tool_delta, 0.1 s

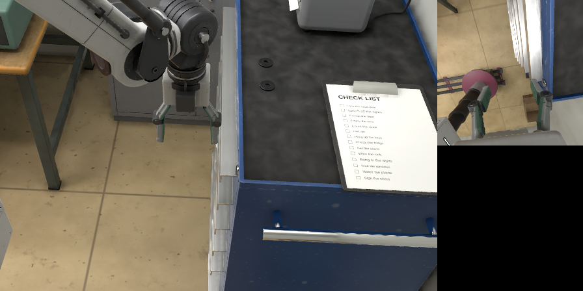R -15 710 669, 3 100 0, 100 -3 -2, 86. Camera 1708, 4 74 67, 100 -6 0

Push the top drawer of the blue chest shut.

R466492458502500500533
